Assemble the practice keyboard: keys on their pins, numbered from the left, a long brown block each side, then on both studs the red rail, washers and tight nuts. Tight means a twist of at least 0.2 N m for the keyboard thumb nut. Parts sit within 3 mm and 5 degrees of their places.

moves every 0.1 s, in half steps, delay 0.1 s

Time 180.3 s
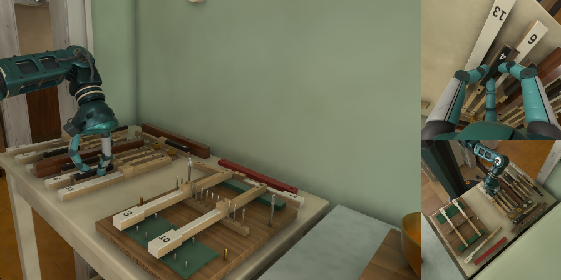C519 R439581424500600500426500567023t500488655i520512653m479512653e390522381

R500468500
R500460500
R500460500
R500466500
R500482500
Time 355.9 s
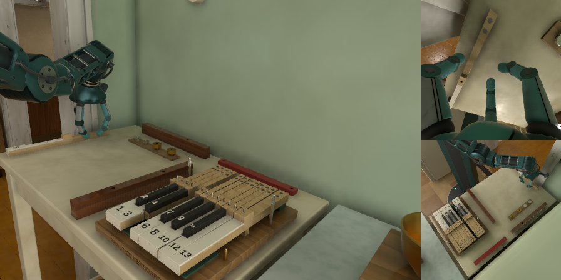C519 R415581483500600500574500433055t500438652i521512652m480512652e414527406

R498520499
R498510499
hold
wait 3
Rt500515500
Rt500506503
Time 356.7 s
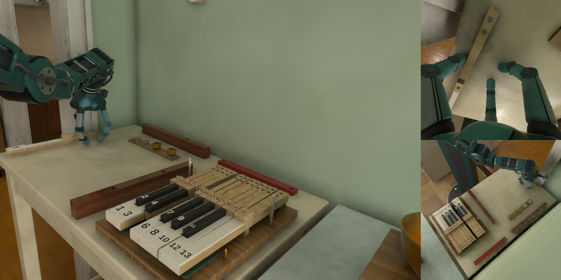C519 R414584483500600500574500433055t500439652i521512652m480512652e414528406

Rt500505503
Rt500505503
Rt500507502
Rt500509502
Rt500509501
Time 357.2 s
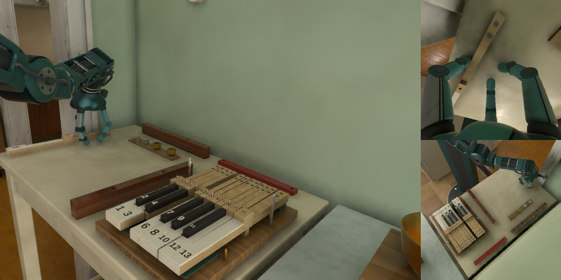C519 R414584483500600500574500433047t500451656i521512652m480512652e414528406

Rt500510500
Rt500511500
Rt500511500
Rt500510499
Rt500511499
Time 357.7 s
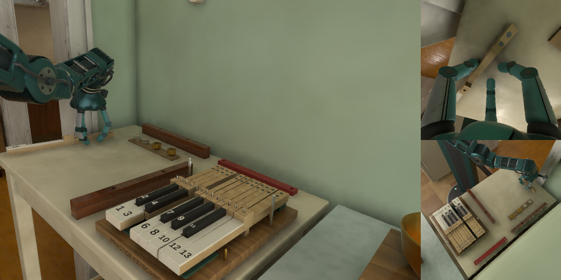C519 R414584483500600500574500433037t500466657i521512652m480512652e414528406

Rt500511498
Rt500510499
Rt500510498
Rt500510498
Rt500511497
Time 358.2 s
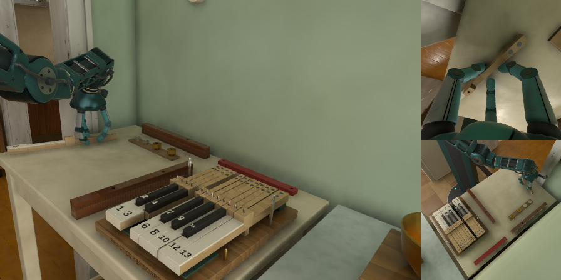C519 R415584483500600500574500433028t500480655i521512653m480512652e414528406

Rt500512497i499499500
Rt500511496i497498500
Rt500512496i496498499
Rt500513494i495497499
Rt500514493i494497497
hold
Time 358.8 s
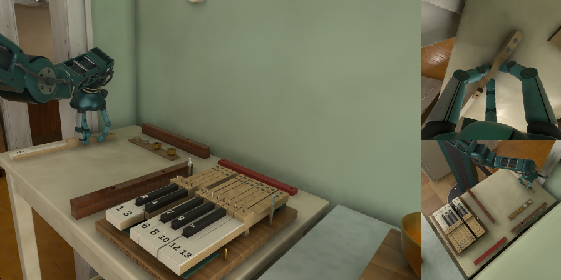C519 R415584483500600500574500433024t500488654i521512653m479512653e414528406

hold
R500498500
R500488500t500510496i498499500e501486503
R500474500t500514493m502499499e502472501
R500462500t500515492i496498499e500460500
R501452498t500517490i495497498m503498498e500456500
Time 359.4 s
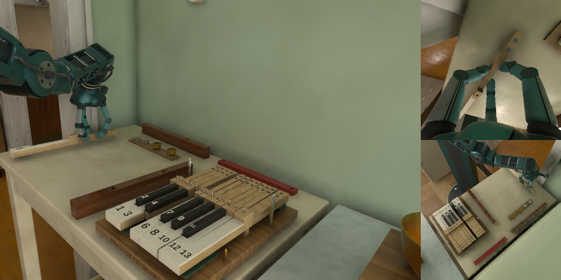C519 R415579483500600500574500433024t500488654i522513653m479512653e414523406

R501442498i493496497m504498498e502454501
R500446500m505497498e501454503
R498454499e499456502
R498456499e500456500
R500456500e502454501
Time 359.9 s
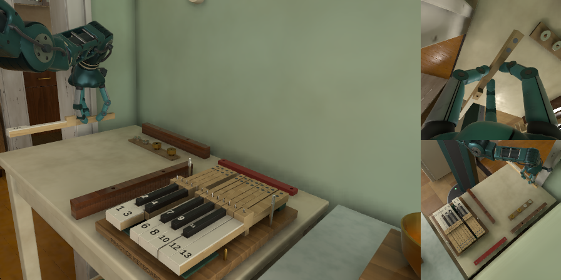C519 R415567483500600500574500433024t500488653i521512653m479512652e414513406

R500458500e501454503
R500456500e502454501
R501456498e500456500
R501456498e500456500
R501462498e500456500
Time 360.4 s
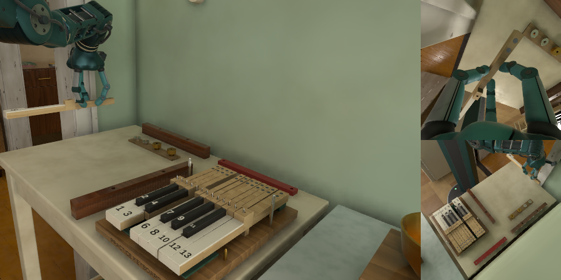C519 R415554483500600500574500433024t500488653i521512653m479512652e414498406

R500472500e499460502
R498486499
hold
hold
hold
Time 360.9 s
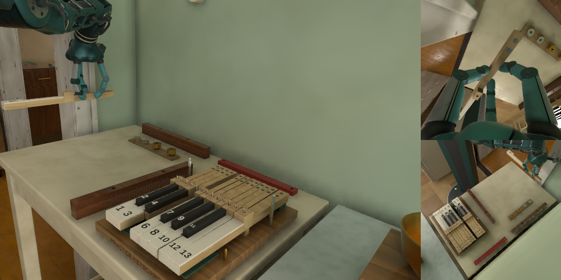C519 R414550482500600500574500433024t500488653i521512653m479512652e414494406

R510472494498498503500
R523450483497494505500
R544450465497494505500
R567462446494494506500
R585476433492496507500
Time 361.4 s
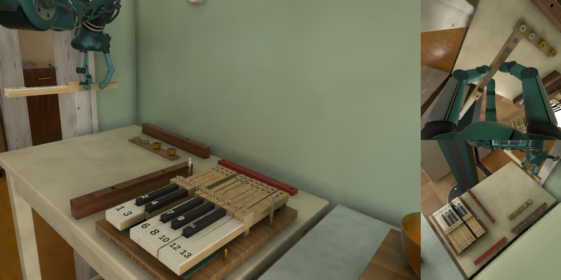C519 R424540475496600498577501436024t500488653i521512653m479512652e420495403

R594488426492498507500
R595498423493502505500
R595502423494506503500
R594506422494508503500
R592508421494510503500
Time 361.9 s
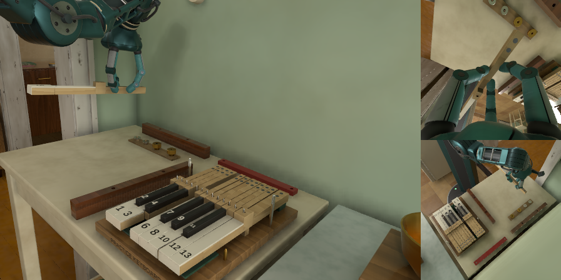C519 R447539457492599493575502434024t500488653i521512653m479512652e432499395

R593510419496510503500
R594512422499512502500
R592512421499514502500
R590512420502514501500
R590514420503514499500
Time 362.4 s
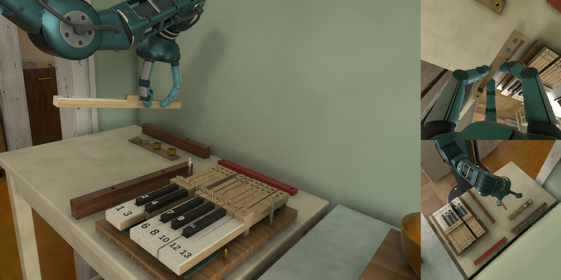C519 R472542435489599493567503426024t500488653i521512653m479512652e444503383

R588516419504512497500
R587518418505510496500
R587520418505506491500
R584528418504498489500
R575534423506490485500
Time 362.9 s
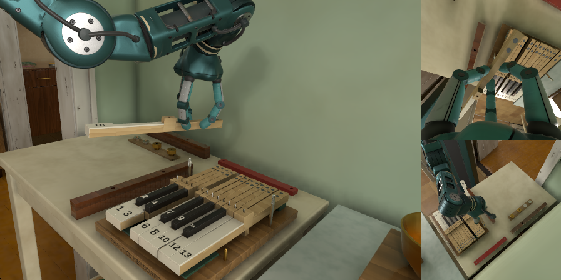C519 R499549411494600499562503421024t500488653i521512653m479512652e456504366

R558542436506480485500
R541550452504474484500
R522552473502480488500
R508550490501488494500
R501530498
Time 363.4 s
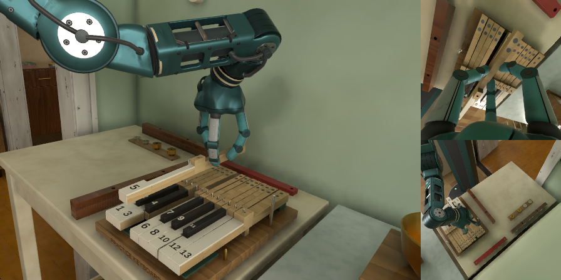C519 R509562400504600503574499433024t500488653i521512653m479512652e459504360

R500508500
hold
hold
hold
R498504499
R498510499
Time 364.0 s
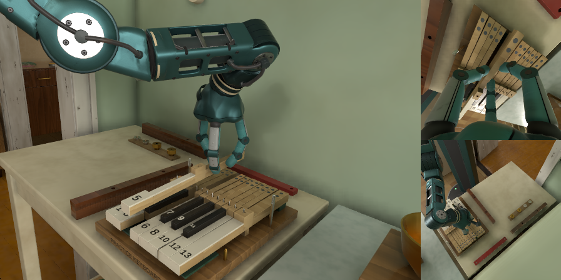C519 R509564400505600503575499433024t500488653i521512653m479512652e458504360

R498510499500502500500
R498508499
R498508499
R500508500
R500506500
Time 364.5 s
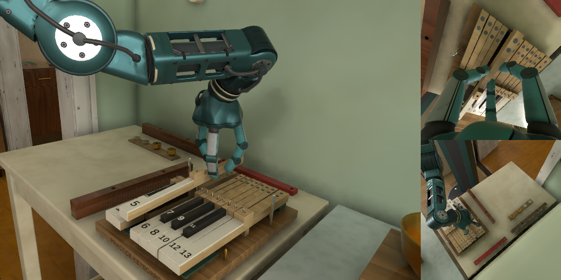C519 R508566399505600503574499433024t500488653i521512653m479512652e458505360

R502504501
R500506500
R501506498
hold
R501502498
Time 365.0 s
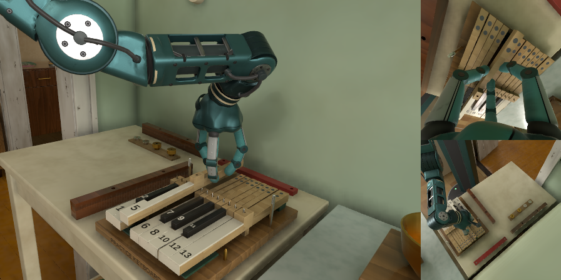C519 R508568399505600503574499433024t500488653i521512653m479512652e458505360

R499502502
R498502503
R499502502
R501504498
R501508498
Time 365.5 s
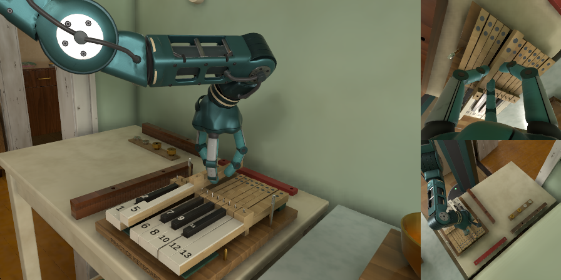C519 R508569400505600503574499433024t500488653i521512653m479512652e458504360

R500512500
R500512500
R500510500
hold
hold
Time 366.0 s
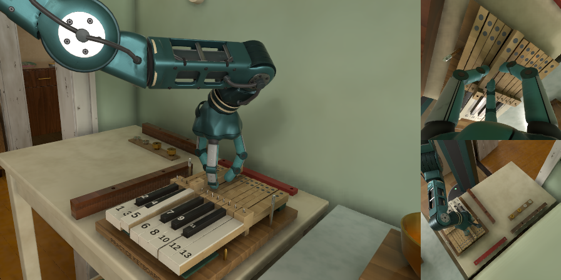C519 R509571400505600503574499433024t500488653i521512653m479512652e459504360

hold
Rt500495499i505503500m495503500
Ri504502499m496502499
Rt500495499
Rt500495499i505503500m495503500
Rt500496500i503502500m497502500
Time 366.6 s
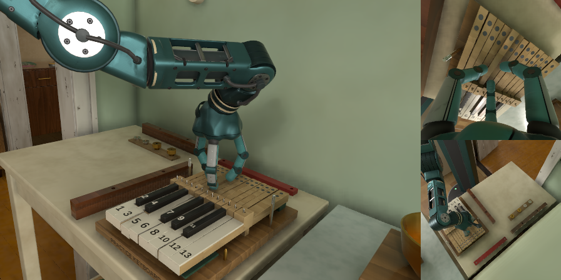C519 R509571400505600503574499433032t500484652i525514652m476514651e459504360

Rt500499501i502501501m498501501
Rt500501501
hold
hold
hold
R500474500500498500500t500491500i496498500m503498500
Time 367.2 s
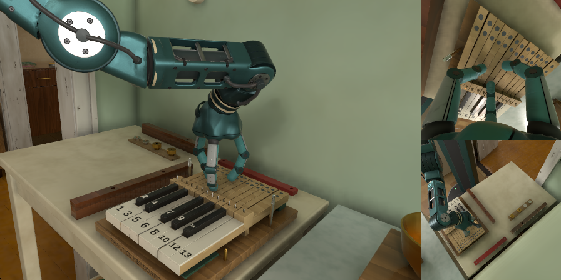C519 R509571400505600503574499433037t500482653i527516653m473516652e459504360

R501450503498492499500t500489500i498499500m501499500
R504452514497466498500
R508464527495440497500
R511474538496426491500
R510480544497420485500
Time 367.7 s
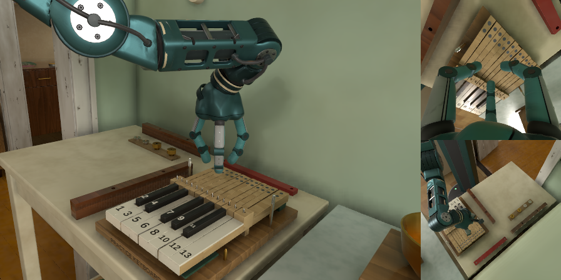C519 R510561403506600503591495459042t500471653i525515653m474515652e464493368

R506486542498420483500
R502488538498418483500
R499494531498418483500
R495498529497418485500
R490498526494416490500
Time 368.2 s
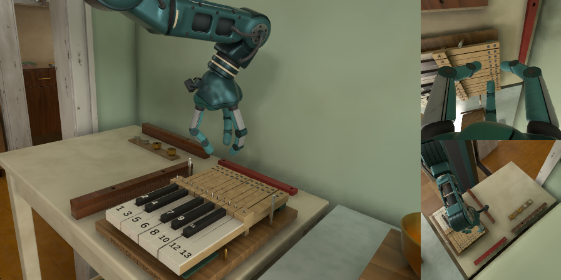C519 R511559414518598511592480534042t500471653i525515653m474515652e463484379

R486498522490416492500
R481500517489418496500
R474502513485418498500
R470500513483418502500
R464502512481420505500
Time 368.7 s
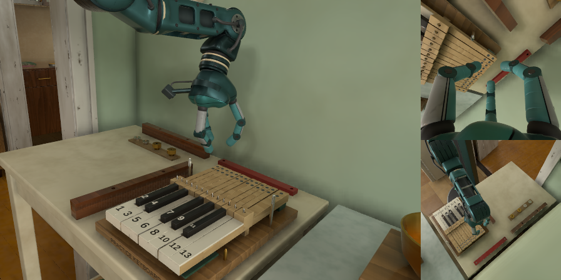C519 R506559419512598513539484591042t500471653i525515653m474515652e456486386

R459502512481418505500
R452504508481418505500
R440506506481418505500
R427508500482420504500
R413518488489430503500
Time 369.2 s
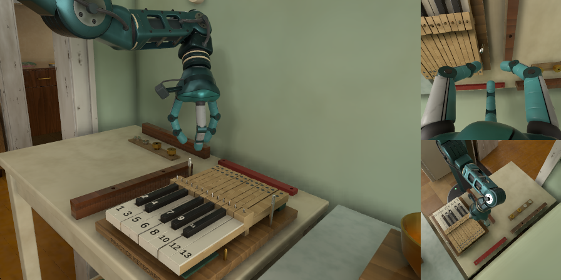C519 R493559421501600500464501593042t500471653i525515653m474515652e441502386

R405530477496442503500
R413538468501460503500
R426546464503476504500
R451550473505488503500
R472550484506494501500
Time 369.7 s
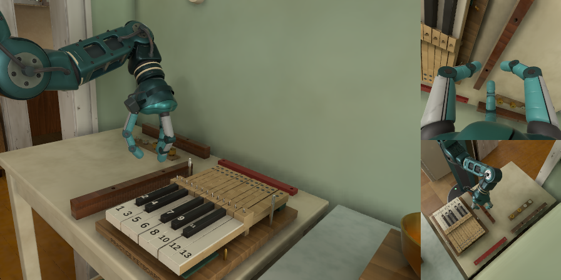C519 R470569414500600498430502571042t500471653i525515653m474515652e422522371

R487534495
hold
hold
hold
hold
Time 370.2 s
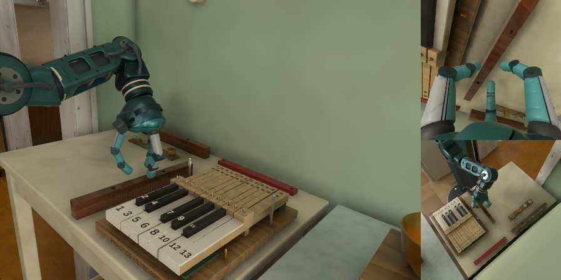C519 R468575413500600500429500570042t500471653i525515653m474515652e420523369

R501514498500498500500
R501528498
R502530497
R504520497
R504510497
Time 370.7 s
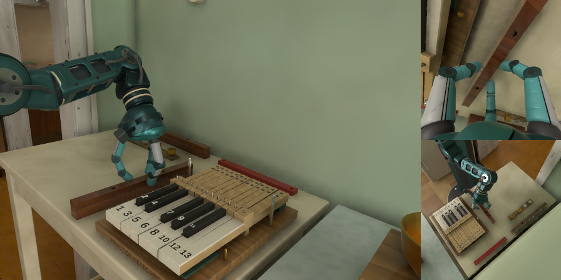C519 R468580412500600500428500569042t500471653i525515653m474515652e420523369

hold
hold
hold
Rt500506502
hold
Rt500506502
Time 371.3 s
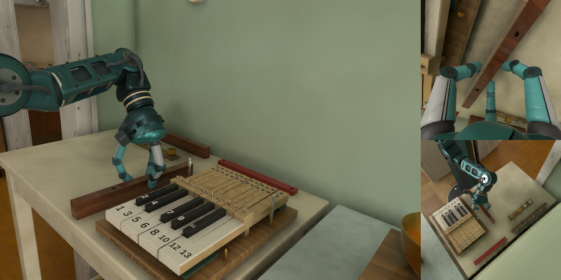C519 R469580412500600500428500569041t500473654i526515653m474515652e420524369

Rt500510499
Rt500511498
Rt500512497
Rt500513496
Rt500515494i499500499
Rt500517492m502499500
Rt500518491i498499499
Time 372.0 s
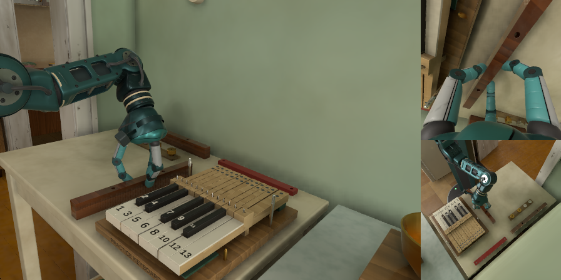C519 R469580412500600500428500569036t500482655i527515653m473515653e420524369

Rt500519490
hold
R498498499
R498490499
R500478500
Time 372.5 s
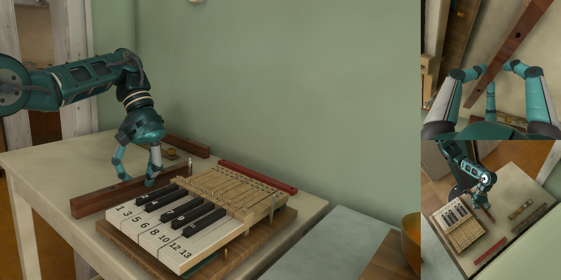C519 R468580412500600500428500569037t500483654i527516653m473516653e420524368

R502466501
R500460500
R500460500
R500466500
R500480500
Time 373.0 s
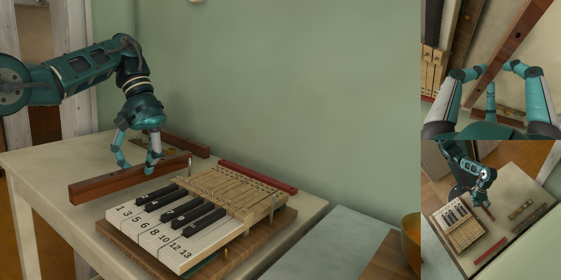C519 R468571412500600500428500569037t500483654i527516653m473516653e421523369

R500492500
hold
hold
hold
R507476495499492502500
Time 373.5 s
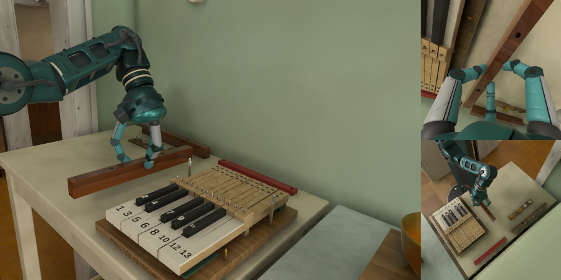C519 R468569412500600500428500569037t500483654i527516653m473516653e421523369

R517452489498486503500
R537440475500486504500
R557444459500488504500
R573454442
R583462432499500502500
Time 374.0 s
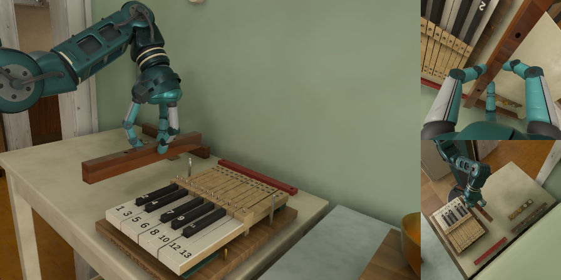C519 R478557405497600499421498561037t500483654i527516653m473516653e426522369

R588470428502504501500
R589478426503506499500
R590484424502508497500
R589488426502508497500
R586492427502506497500
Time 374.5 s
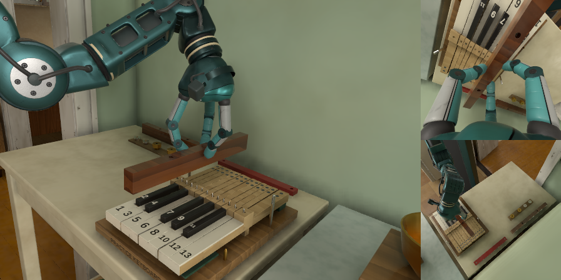C519 R502551385497600501424497565037t500483654i527516653m473516653e439518363

R584496427502504497500
R575506434503502495500
R564516446
R543530464504498497500
R523538479504498500500
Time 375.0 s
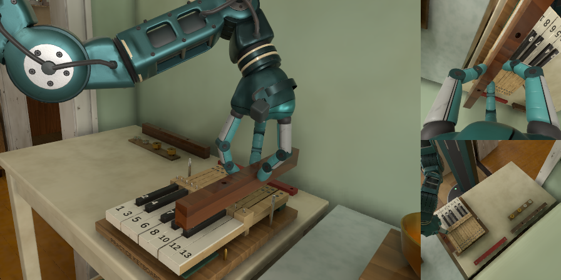C519 R524554367499600505425496566037t500483654i527516653m473516653e451513354

R507526492
R500508500
R499500502
hold
hold
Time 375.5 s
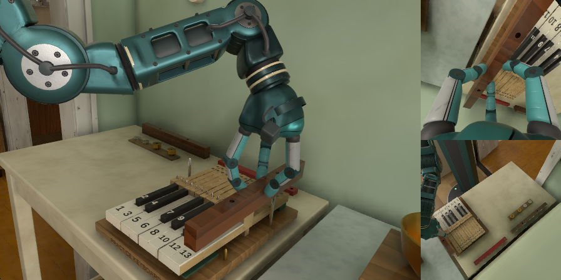C519 R525557366498600506425495566037t500483654i527516653m473516653e452513353

R500506500
R498514499
R498514499
R500512500
R501510498
R501510498
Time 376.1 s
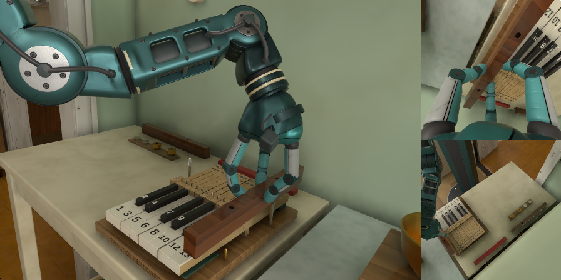C519 R525561366498600506425495566037t500483654i527516653m473516653e451513353

hold
hold
hold
R498506499
R498512499
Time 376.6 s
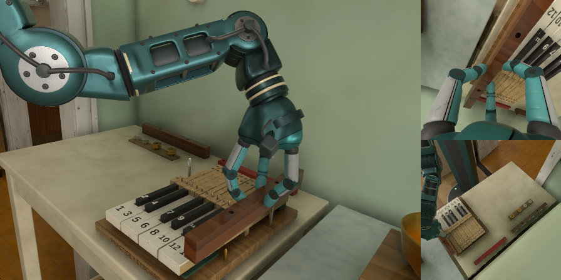C519 R525562366499600506425495566037t500483654i527516653m473516653e451514353

R500516500
R501514503499500497500
R499514502497500496500
R499514502497500496500
R499512502
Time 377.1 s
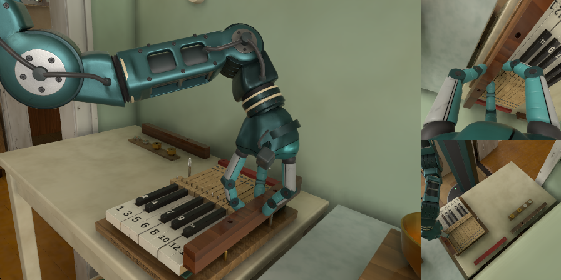C519 R525567366500600504425497566037t500483654i527516653m473516653e449515353

R499508502500502500500
R499506502
R499506502500502500500
R499508502
R500506500
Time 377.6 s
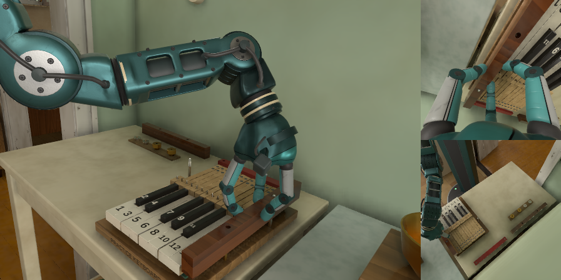C519 R524569367500600504426497567037t500483654i527516653m473516653e449515353

R500506500
R500508500
R502510501497500501500
R502508501
R500504500
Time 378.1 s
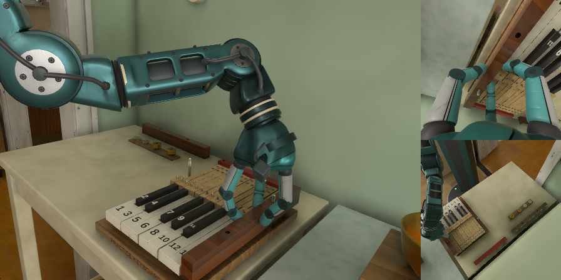C519 R524571367500600503426498567037t500483654i527516653m473516653e450514354

hold
hold
R500498500
Rt500500498i504502500m494504500
Rt500494498i507504500m493504500
hold
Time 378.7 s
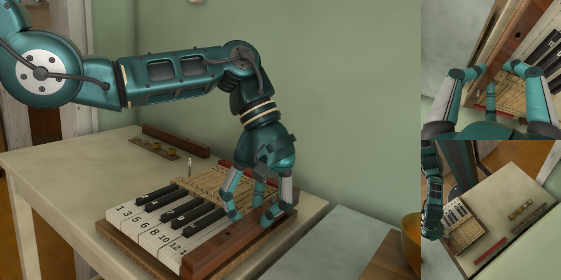C519 R524571367500600503426498567043t500481653i530517653m469518653e449514354

Rt500494498i506504499m494504499
Rt500494501i501501500m498501500
R500502500t500498501i499499500m501500500
Rt500501501i497498500m502499500
R500500500
